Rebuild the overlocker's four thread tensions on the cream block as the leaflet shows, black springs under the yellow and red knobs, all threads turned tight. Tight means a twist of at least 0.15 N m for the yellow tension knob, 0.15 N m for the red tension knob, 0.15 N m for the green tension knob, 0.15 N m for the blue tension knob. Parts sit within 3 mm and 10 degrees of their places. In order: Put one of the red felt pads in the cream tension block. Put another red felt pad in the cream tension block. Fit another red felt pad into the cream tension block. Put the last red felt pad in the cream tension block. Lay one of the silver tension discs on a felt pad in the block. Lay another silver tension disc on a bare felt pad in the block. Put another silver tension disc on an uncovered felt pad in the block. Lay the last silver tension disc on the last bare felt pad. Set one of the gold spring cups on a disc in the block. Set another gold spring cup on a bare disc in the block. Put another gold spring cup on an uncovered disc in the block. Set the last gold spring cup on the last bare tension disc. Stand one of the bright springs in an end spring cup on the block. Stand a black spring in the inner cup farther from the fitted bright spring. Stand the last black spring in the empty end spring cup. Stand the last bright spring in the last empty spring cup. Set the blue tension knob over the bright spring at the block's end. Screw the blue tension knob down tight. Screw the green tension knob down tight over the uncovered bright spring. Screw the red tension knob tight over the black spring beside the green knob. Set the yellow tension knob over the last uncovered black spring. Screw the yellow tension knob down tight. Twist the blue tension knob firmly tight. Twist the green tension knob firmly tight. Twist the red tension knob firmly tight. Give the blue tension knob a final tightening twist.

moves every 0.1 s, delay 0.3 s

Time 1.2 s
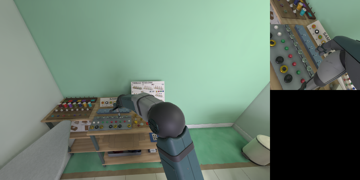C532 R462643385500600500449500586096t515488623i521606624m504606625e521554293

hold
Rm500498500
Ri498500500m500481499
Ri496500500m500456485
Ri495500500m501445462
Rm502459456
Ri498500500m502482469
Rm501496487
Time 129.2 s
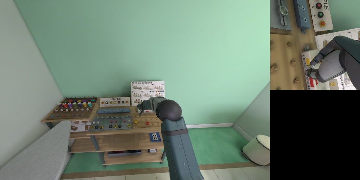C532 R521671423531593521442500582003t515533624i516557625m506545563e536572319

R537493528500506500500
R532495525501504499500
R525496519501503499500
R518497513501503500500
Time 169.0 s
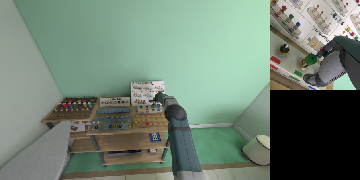C532 R552671440500600501506499600024t515521624i514577626m507543574e550585328

R485500493i503490499
R480501500500497500500
R481501506500497500500i501501500
R488501510i500505501
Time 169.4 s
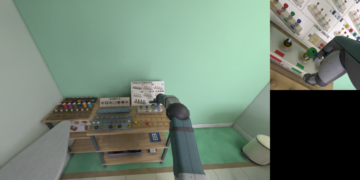C532 R551671435500600500506500600022t515521624i514571625m507543574e549581326

R495502512i500507501
R500501513i499509501
R506500513i499510501
R511500511500501500500i498509501
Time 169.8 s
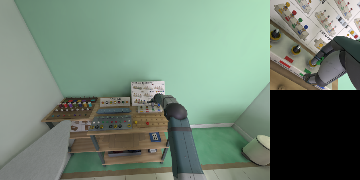C532 R546671437500600500503500600018t515521624i517564624m507543574e547582327

R515500506500502500500i498509501
R518500500500502500500
R517500495500502500500i498500500
R511500491500502500500i499497500
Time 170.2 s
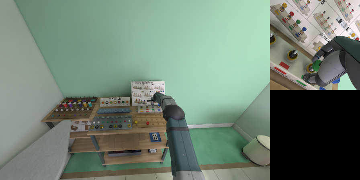C532 R547671442500600500503500600022t515521624i517573625m507543574e548588330

R507499488i499496500
R501499488i501496500
R495500488i501496499
R489500491500499500500i501495499
